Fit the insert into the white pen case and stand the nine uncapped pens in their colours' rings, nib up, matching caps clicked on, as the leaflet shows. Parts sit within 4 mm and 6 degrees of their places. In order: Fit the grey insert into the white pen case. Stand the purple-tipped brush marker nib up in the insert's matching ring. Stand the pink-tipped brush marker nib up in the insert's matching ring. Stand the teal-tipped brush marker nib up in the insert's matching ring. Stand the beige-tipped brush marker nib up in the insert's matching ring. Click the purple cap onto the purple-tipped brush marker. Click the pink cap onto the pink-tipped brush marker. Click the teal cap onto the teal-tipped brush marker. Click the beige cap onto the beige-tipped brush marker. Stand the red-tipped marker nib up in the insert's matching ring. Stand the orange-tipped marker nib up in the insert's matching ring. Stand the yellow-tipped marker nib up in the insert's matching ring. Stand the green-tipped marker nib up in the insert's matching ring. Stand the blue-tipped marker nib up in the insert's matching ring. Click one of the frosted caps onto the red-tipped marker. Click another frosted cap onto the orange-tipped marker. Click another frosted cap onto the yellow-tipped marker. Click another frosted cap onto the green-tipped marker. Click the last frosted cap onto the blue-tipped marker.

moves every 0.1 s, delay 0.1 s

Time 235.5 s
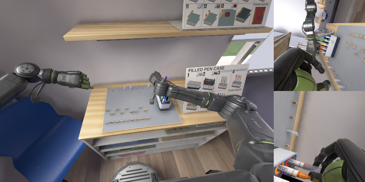C545 R541605383562551560431498572000t521531625i523549621m505542609r491534564l480535559e597577306 L436587346535578552407526524005t522469624i521436625m505463569r491466564l480464559e376562260

Rt504491499
Rt499496500i500505501m500499500
Rt497501500i502506501
Rt497503500i502505501
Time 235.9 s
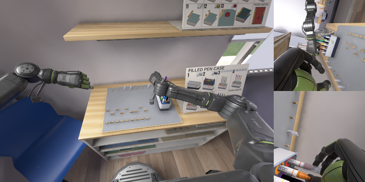C545 R541605383562551560431498572012t525522624i523555622m505543609r491534564l480535559e597577306 L436587346535578552407526524005t522469624i521436625m505463569r491466564l480464559e376562260

Rt498503500
hold
hold
hold
R496491494e498494504
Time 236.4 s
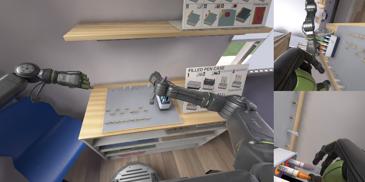C545 R541605383562551560431498572011t521525625i525560623m505542609r491534564l480535559e597577306 L436587346535578552407526524005t522469624i521436625m505463569r491466564l480464559e376562260

R489483490m500501500
R474487492t499501500i499500501
R461501497500499500500i498499501
R453513502t499501500
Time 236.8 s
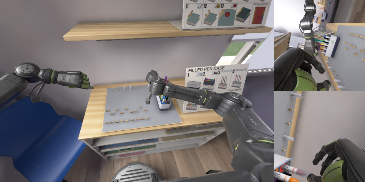C545 R533601380561551560431498572011t521526625i525560624m505543609r491534564l480535559e594575309 L436587346535578552407526524005t522469624i521436625m505463569r491466564l480464559e376562260

R452518506500498500500i498500501
R452519508i498501501e455509512
R453519508500498500500t499500500e454507510
R453519508500498500500i499501500e453507506
